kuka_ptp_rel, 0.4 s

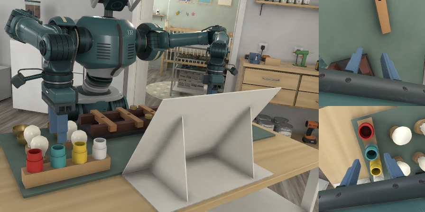R joints 107 38 -121 47 -67 85 -85, 596 -404 132, 0 0 -100, -100 2 0, 54. L joints 108 49 -109 100 -79 82 -73, 474 243 110, 0 -1 -100, 86 -51 1, 42. Torso joints 316. Base. Camera 1290 -630 444, -76 58 -30, 58 81 10

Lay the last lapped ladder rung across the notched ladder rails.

R: PTP_REL {A1 0.04, A2 0.03, A3 0.00, A4 0.07, A5 -0.01, A6 0.01, A7 0.03}
L: PTP_REL {A1 -3.62, A2 2.45, A3 -1.20, A4 -13.64, A5 -1.13, A6 -0.93, A7 7.13}
